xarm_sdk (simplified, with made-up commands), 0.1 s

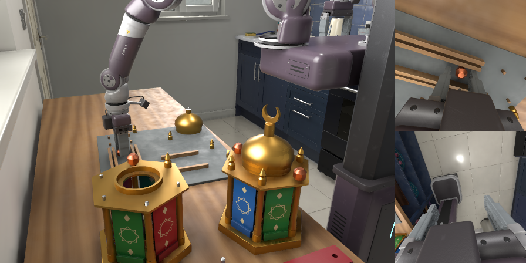R 331 -247 328, 0 0 -100, 0 -100 0, 94. L 310 562 30, 0 0 -100, 100 7 0, 37. Base. Camera -602 691 464, 85 -36 -39, -39 -92 0
right.set_servo_cartesian([330.5, -247.3, 328.0, 180.0, 0.1, 0.0])
right.set_gripper_position(850)
left.set_servo_cartesian([310.1, 562.3, 29.7, -179.7, 0.2, 94.2])
left.set_gripper_position(338)
base.move(0.0, 0.0, 0.0)

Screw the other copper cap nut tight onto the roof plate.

right.set_servo_cartesian([330.5, -247.4, 327.9, 180.0, 0.0, 0.0])
left.set_servo_cartesian([310.6, 562.3, 25.3, -179.8, 0.0, 94.2])
base.move(0.0, -0.1, 0.0)
